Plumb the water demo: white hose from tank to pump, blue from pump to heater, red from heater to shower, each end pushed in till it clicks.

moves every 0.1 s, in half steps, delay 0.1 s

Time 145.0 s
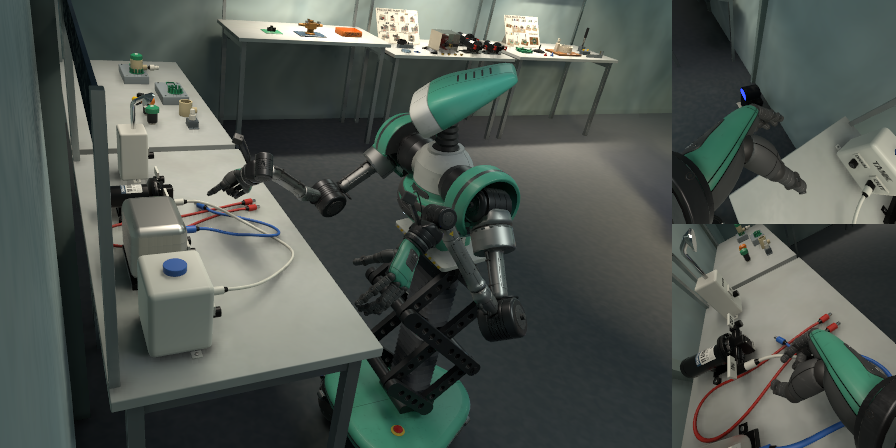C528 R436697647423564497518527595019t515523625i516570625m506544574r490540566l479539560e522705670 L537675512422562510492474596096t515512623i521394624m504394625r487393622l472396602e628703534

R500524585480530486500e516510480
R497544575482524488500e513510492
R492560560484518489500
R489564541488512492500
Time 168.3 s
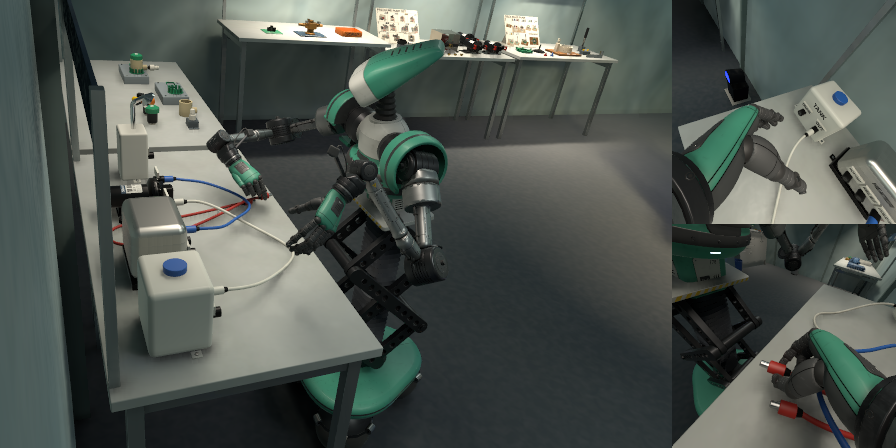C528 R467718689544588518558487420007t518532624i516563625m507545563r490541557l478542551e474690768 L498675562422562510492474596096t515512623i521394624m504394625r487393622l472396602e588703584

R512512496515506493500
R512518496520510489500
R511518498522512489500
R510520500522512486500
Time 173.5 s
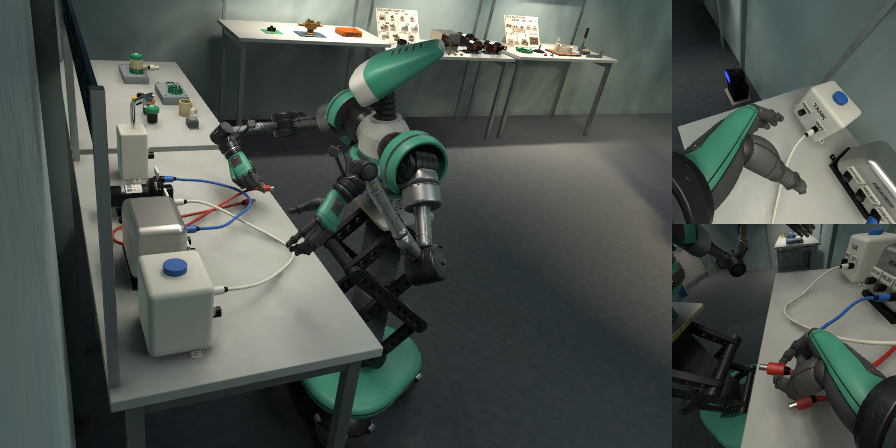C528 R467712690565575509514499401007t515532624i516563625m506545563r490543556l478542551e477685778 L498675562422562510492474596096t515512623i521394624m504394625r487393622l472396602e589703584

R488488506504520501500t501516495
R486486510506530499500
R486486513506536499500
R486488513506538499500
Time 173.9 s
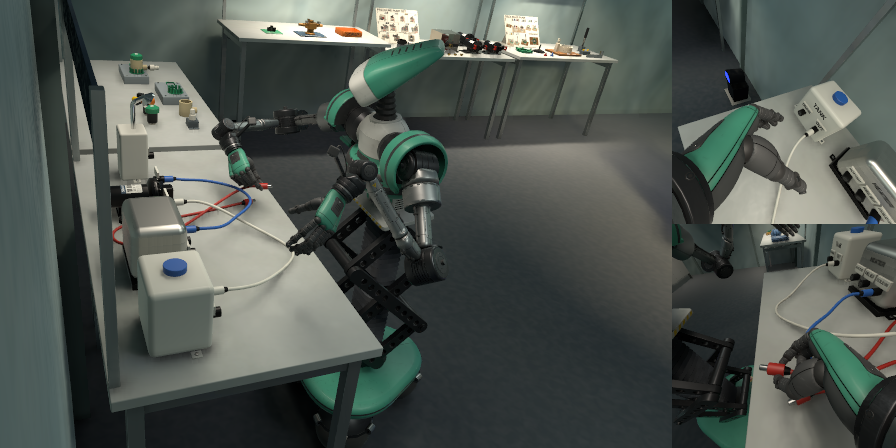C528 R465710691566575502501502400006t514532624i516562625m506545563r490543556l478542551e478683782 L498675562422562510492474596096t515512623i521394624m504394625r487393622l472396602e589703584

R486488513506540499500
R486490513507540497500
R485488511507540497500
R485490511505540496500
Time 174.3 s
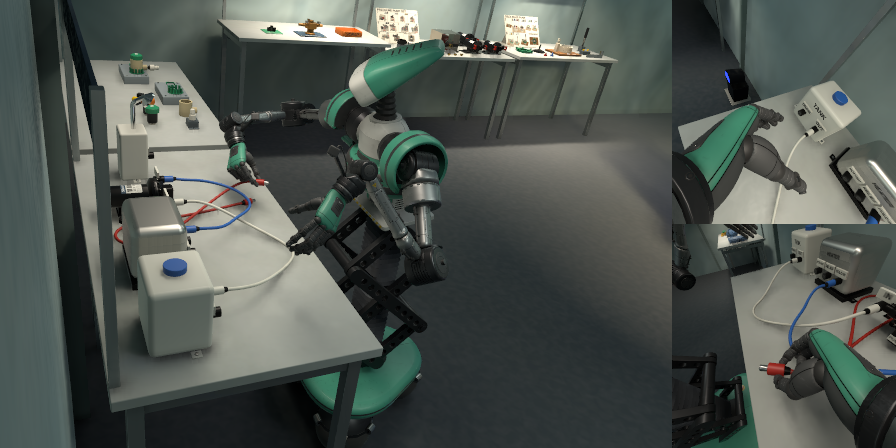C528 R462707693565575487473507404006t514532623i516562625m506545563r490543556l478542551e484678791 L498675562422562510492474596096t515512623i521394624m504394625r487393622l472396602e589703584

R485490511505538496500
R484490513505534496500
R485492511504528498500
R490496508501516498500
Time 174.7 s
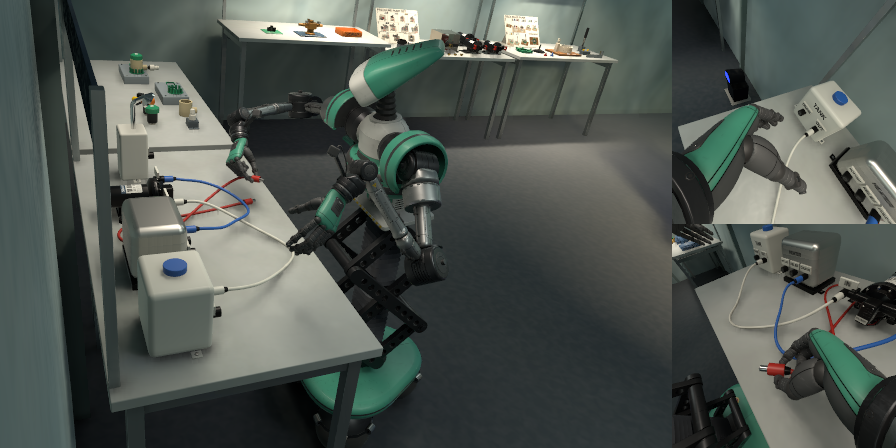C528 R458705695562574473448512415006t514532623i516562625m506545563r490543556l478542551e489671798 L498675562422562510492474596096t515512623i521394624m504394625r487393622l472396602e589703584

R496498502500506500500
hold
hold
hold
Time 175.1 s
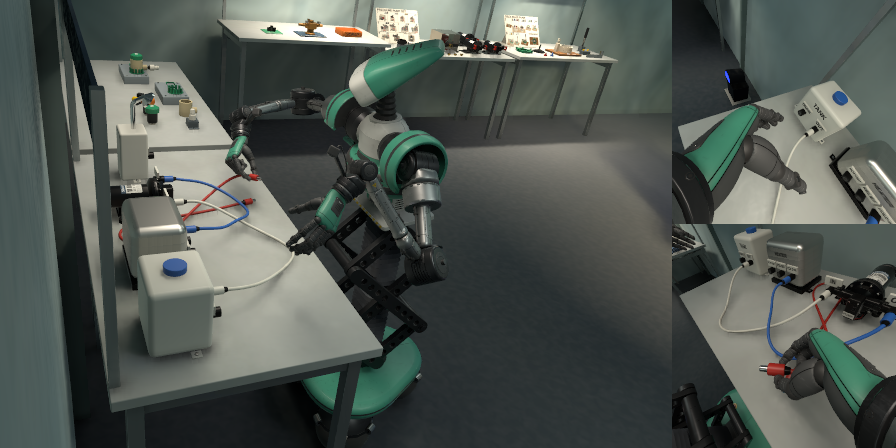C528 R457705695560574469442513419006t514532623i516562625m506545563r490543556l478542551e490669799 L498675562422562510492474596096t515512623i521394624m504394625r487393622l472396602e589703584

B500503500
B499509500
B497517500
B496524500
B495530500
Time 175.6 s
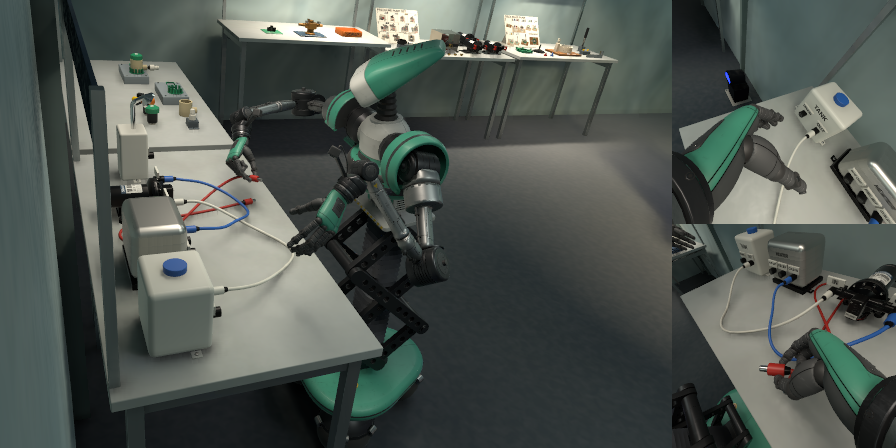C528 R458705693560573468442512419006t514532623i516562625m506545563r490543556l478542551e492669796 L499674560422562510492475596096t515512623i521394624m504394625r487393622l472396602e590703581

R504498498 B494535500
B493540500
Rt504516495 B493545500
B492549500
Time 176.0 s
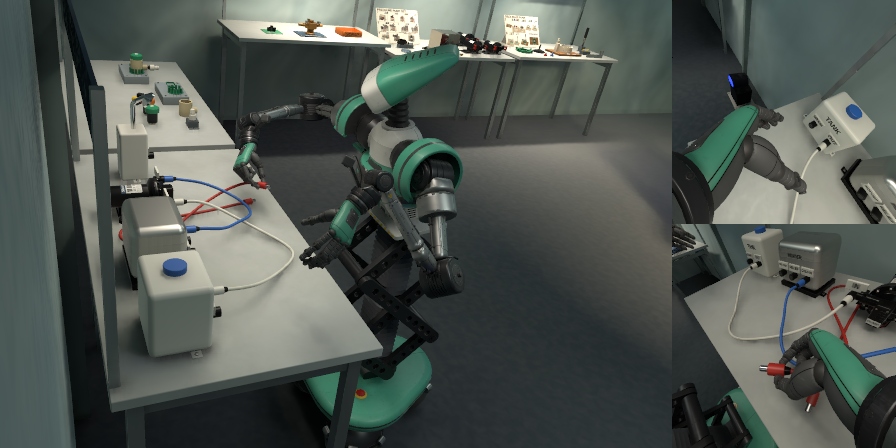C528 R467705681560574468442513419006t514532623i516562625m506545563r490543556l478542551e500669784 L508674548422562510492475596096t515512623i521394624m504394625r487393622l472396602e599703569

B491553500
B491555499
B491557499
B490558500
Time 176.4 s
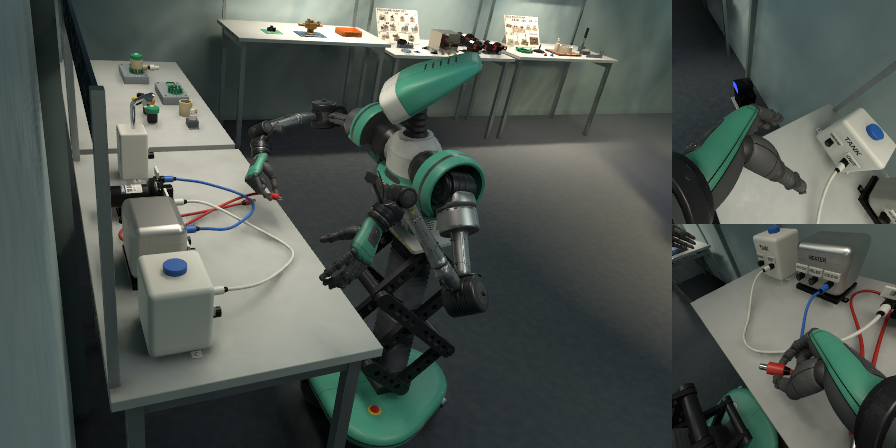C528 R479705662560574469442513419007t516532624i516562625m506545563r490543556l478542551e513669766 L520675529422562510492474596096t515512623i521394624m504394625r487393622l472396602e611703551

B490558500
B490557500
Rt500516495i502485495 B491555500
B491553500
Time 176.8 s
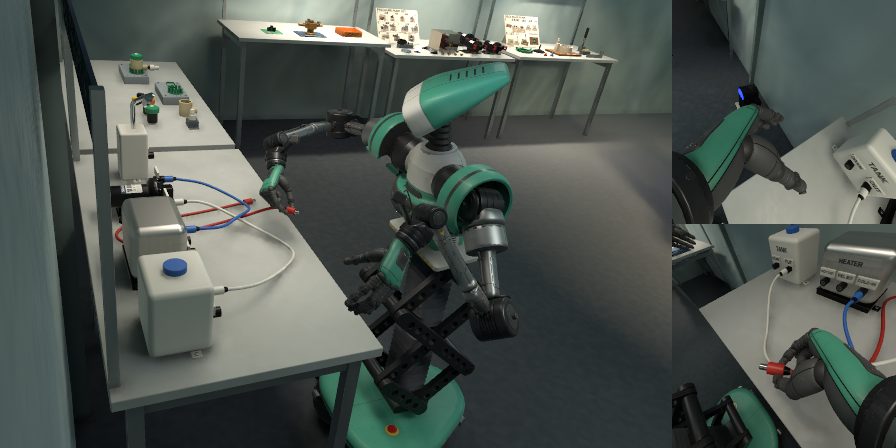C528 R495705639560574469442513419006t516532624i516562625m506545563r490543556l478542551e530669741 L536675506422562510492474596096t515512623i521394624m504394625r487393622l472396602e628703526

B492549500
B492546500
B493541500
B494536499
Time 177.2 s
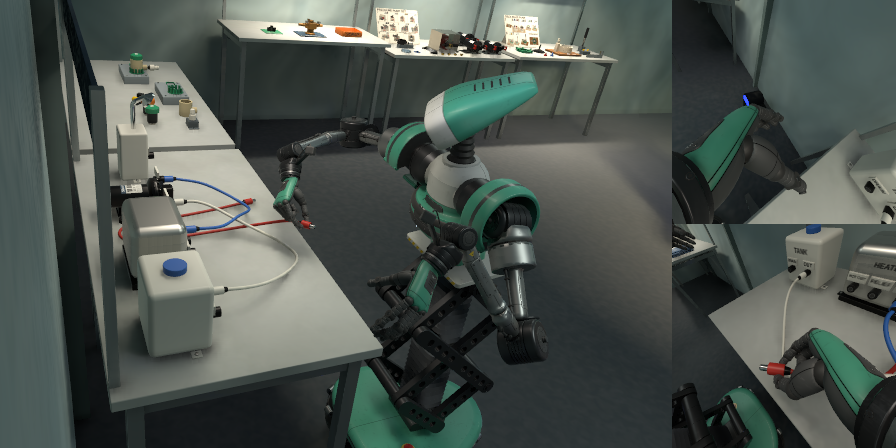C528 R505705624560574469442513419006t514532624i516562625m506545563r490543556l478542551e538669728 L546675491422562510492474596096t515512623i521394624m504394625r487393622l472396602e636703513

B495529500
B496523500
B497517500
B499511500
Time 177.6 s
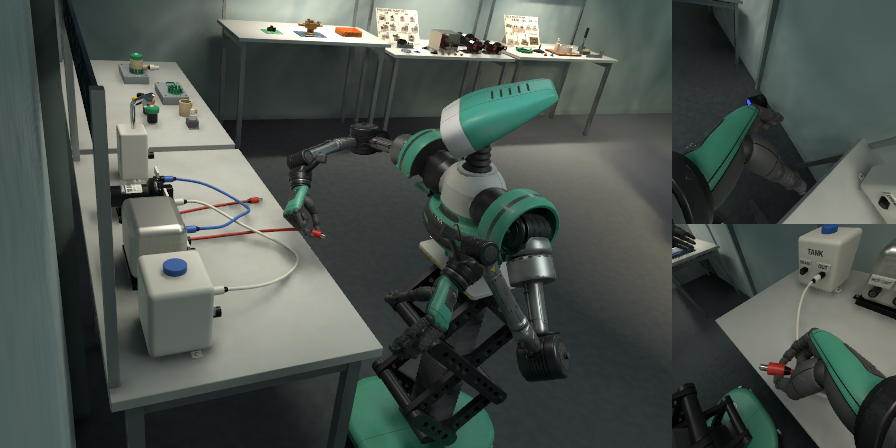C528 R512705613560574469442513419006t514532624i516562625m506545563r490543556l478542551e546669717 L553675479422562511493474596096t515512623i521394624m504394625r487393622l472396602e644703502

hold
hold
hold
hold
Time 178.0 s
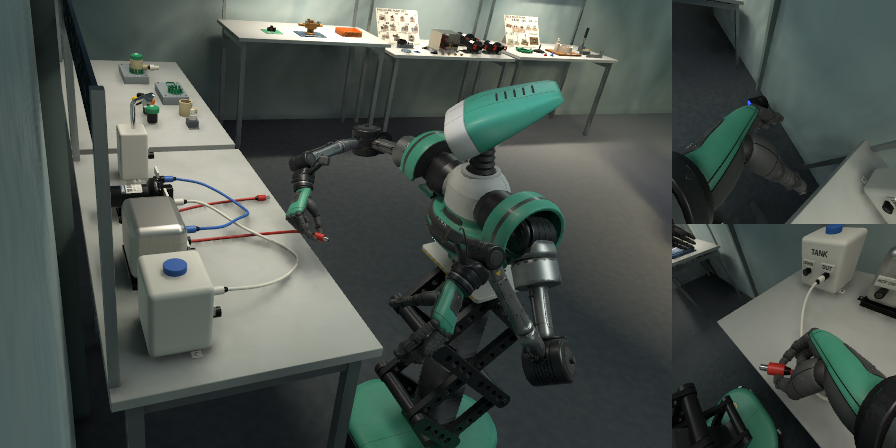C528 R514705611560574469442513419006t514532624i516562625m506545563r490543556l478542551e547669715 L554675477422562511492474596096t515512623i521394624m504394625r487393622l472396602e645703500

hold
hold
hold
hold
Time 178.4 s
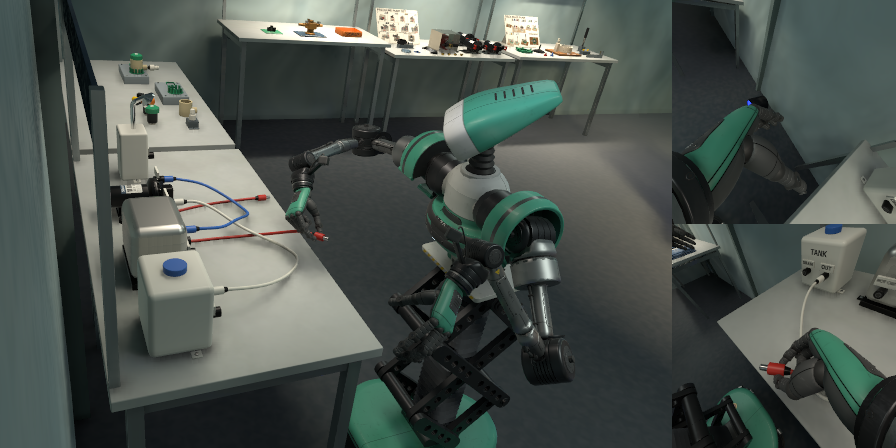C528 R514705611560574468442513419006t514532624i516562625m506545563r490543556l478542551e547669715 L554675477422562510492474596096t515512623i521394624m504394625r487393622l472396602e645703500

R474496499500508500500
R447494495503518499500
R436492495503528499500
R437494496506534499500
